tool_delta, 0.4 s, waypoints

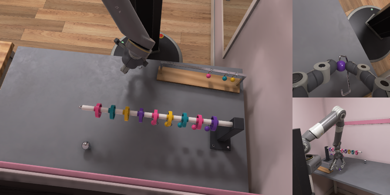R -75 896 545, -19 94 29, 61 -12 78, 14, tips 0 -20 176, 30 109 169, 0 17 178, -30 109 169. Base. Camera 1784, 0 92 38, 100 0 0

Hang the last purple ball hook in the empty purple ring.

R492490433492468509486t500511496i500490505m500484494r500491505 B500500500
